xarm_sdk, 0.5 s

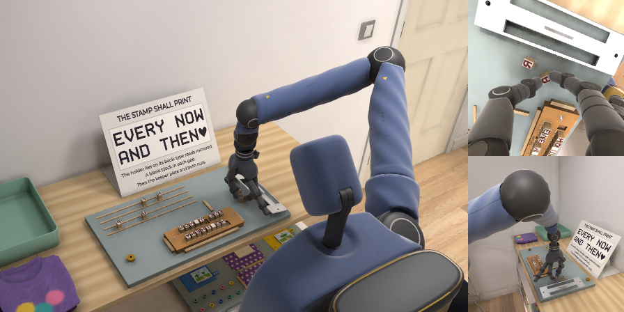R 682 -216 52, 0 0 -100, -96 -29 0, 65, tips 0 -18 177, 15 14 178, -15 126 155. Base. Camera -498 650 1310, 66 -46 -60, -54 -84 6
arm.set_servo_cartesian([681.5, -216.4, 52.0, -180.0, 0.1, -73.1])
arm.set_gripper_position(365)
arm.move_thumb(0.0, -17.6, 177.2)
arm.move_index(15.2, 14.4, 178.3)
arm.move_middle(-15.2, 126.3, 155.5)
base.move(0.0, 0.0, 0.0)

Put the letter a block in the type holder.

arm.set_servo_cartesian([680.9, -215.3, 84.2, -180.0, 0.1, -73.1])
arm.set_gripper_position(279)
arm.move_thumb(0.0, -10.5, 174.2)
arm.move_index(15.2, 5.0, 174.2)
arm.move_middle(-15.2, 126.5, 155.7)
base.move(-0.1, 0.0, 0.0)
